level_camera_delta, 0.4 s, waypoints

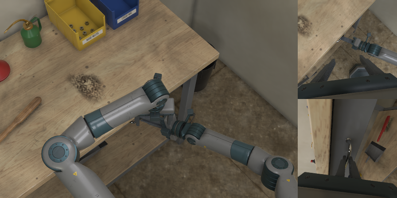R 0 1631 901, -82 32 47, 26 95 -19, 13. L 43 1416 762, 0 99 14, 100 -1 3, 100. Camera 2427, 2 86 52, 100 -2 0

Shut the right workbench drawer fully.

R492501506502500496527 L500500499500500500500
